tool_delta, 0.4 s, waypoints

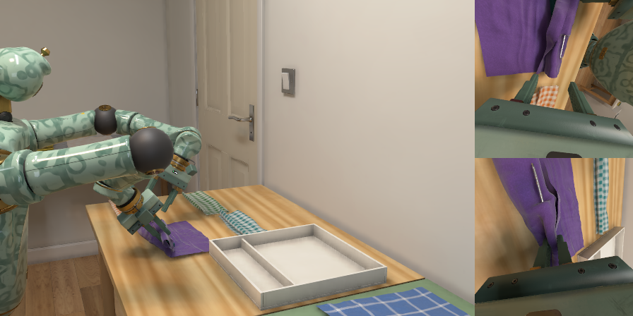R -203 481 1269, 52 78 36, 72 -62 31, 14. L -247 443 1423, -47 83 -31, -76 -56 -33, 60. Base. Camera 521, 0 21 98, 100 1 0

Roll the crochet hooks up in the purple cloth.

R499506505523499503497 L472503495517500502500 B500500500
